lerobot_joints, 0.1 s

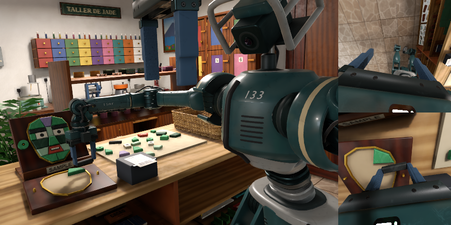R joints 82 66 -81 73 -93 91 75, 492 -487 76, -1 0 -100, -93 -38 1, 66. L joints -28 141 58 82 134 -109 37, 409 253 423, 0 0 -100, 0 -100 0, 110. Torso joints 376. Base. Camera 528 572 438, -35 -92 -19, -93 36 -5
{"right_j1.pos": 82.0, "right_j2.pos": 66.0, "right_j3.pos": -81.4, "right_j4.pos": 73.1, "right_j5.pos": -93.4, "right_j6.pos": 90.6, "right_j7.pos": 74.6, "right_grip.pos": 60, "left_j1.pos": -27.6, "left_j2.pos": 141.5, "left_j3.pos": 58.3, "left_j4.pos": 81.7, "left_j5.pos": 133.7, "left_j6.pos": -108.9, "left_j7.pos": 37.0, "left_grip.pos": 100, "t1.pos": 376.2, "forward.pos": 0.0, "left.pos": 0.0, "turn_left.pos": 0.0}

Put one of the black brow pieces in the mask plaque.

{"right_j1.pos": 81.5, "right_j2.pos": 60.5, "right_j3.pos": -81.6, "right_j4.pos": 67.3, "right_j5.pos": -94.6, "right_j6.pos": 89.5, "right_j7.pos": 81.7, "right_grip.pos": 51, "left_j1.pos": -27.5, "left_j2.pos": 141.5, "left_j3.pos": 58.3, "left_j4.pos": 81.7, "left_j5.pos": 133.7, "left_j6.pos": -108.9, "left_j7.pos": 37.0, "left_grip.pos": 100, "t1.pos": 376.2, "forward.pos": 0.0, "left.pos": 0.1, "turn_left.pos": 0.0}
